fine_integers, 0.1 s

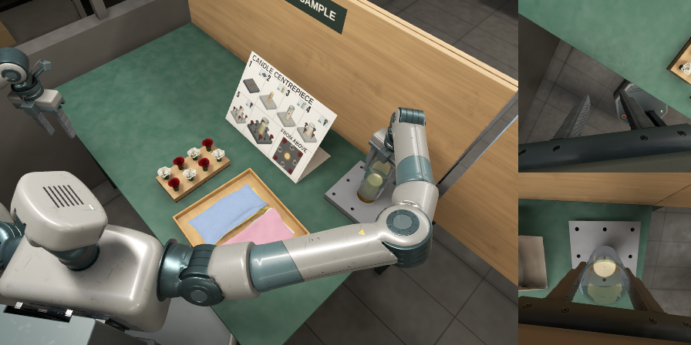R 500 -689 157, 0 0 -100, -72 -70 0, 76. L 468 325 239, 0 0 -100, -1 -100 0, 61. Base. Camera -130 -382 1078, 54 7 -84, 14 -99 1
49992,-68878,15709,28911,-12257,32,7641,46781,32528,23928,-31395,110,72,6117,0,0,0

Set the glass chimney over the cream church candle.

49992,-68939,14416,28916,-12266,66,7057,46775,32542,23926,-31405,110,70,6117,2,2,2
